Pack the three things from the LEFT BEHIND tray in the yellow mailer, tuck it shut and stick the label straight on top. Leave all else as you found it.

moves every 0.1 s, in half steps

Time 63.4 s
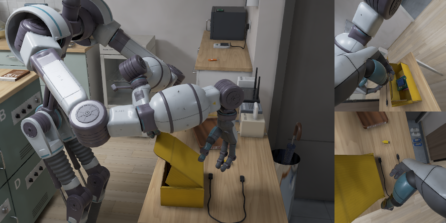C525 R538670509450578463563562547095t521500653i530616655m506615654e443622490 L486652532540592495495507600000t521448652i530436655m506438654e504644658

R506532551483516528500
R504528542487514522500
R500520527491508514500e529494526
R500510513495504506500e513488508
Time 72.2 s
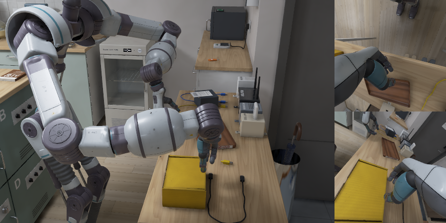C525 R534676516496600500536502593045t521524653i530590655m506589654e423633483 L509686643575559530537425555024t522464653i530420654m506420654e501606746

R512490503504458495500t500510500i500495500m500495500 L525514614521514484500e444468579
R508494501500472497500t500503500i500496500m500496500 L521514614521516484500e437470580
R503498500500486500500t500504500 L519514616522516486500
R502496499i500497500m500499500 L518508614522516486500
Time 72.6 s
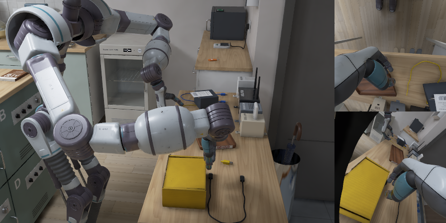C525 R537675517500600501509499600028t521533653i530581655m506580654e429631486 L515689670585544528533413537024t522464653i530420654m506420654e488599763

R500500500t501506499i500495499m500498500 L515506616522516486500
Rt500501500i500499500m499500500 L510504617521516484500
Ri500501500 L509500616521516484500
Rm500501500 L508500614521516484500
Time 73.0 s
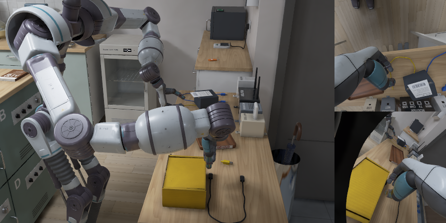C525 R537675517500600501509499600023t522536653i530579655m505580654e430631486 L518689694592531523527406519024t522464653i530420654m506420654e469592779

L517504602521516484500
L528508584520516487500
L535510556516510491500
L534506529508506494500
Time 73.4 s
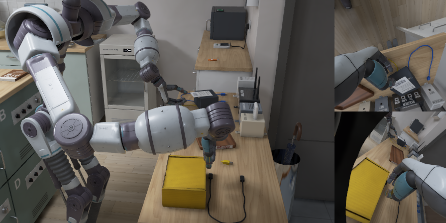C525 R537674517500600501509499600024t522535653i530580655m506580654e430631486 L523689711597519516519402504024t522464653i530420654m506420654e457587786

L521504512
L508502504
L500500500
hold
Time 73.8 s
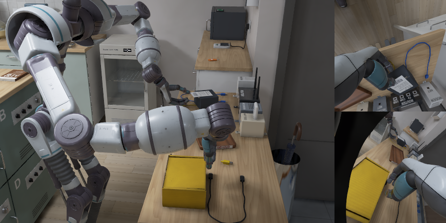C525 R537675517500600501509499600024t522535653i530580655m506580654e430631486 L526690713597518515518402502024t522464653i530420654m506420654e456586786

hold
hold
L511500502
L522498506t500499500i500501500m500501500
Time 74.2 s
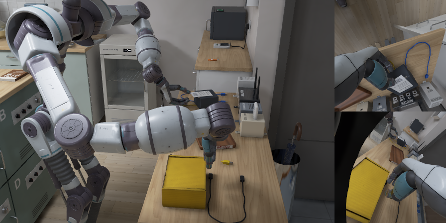C525 R537675517500600501509499600024t522535653i530580655m506580654e430631486 L527690713597518515518402502024t522464653i530420654m506420654e457586786

L533498508500502500500t500496500i500504500m500504500
L539498508
L533498508t500497500i500504500m500504500
L522498503t500497500i500504500m500504500
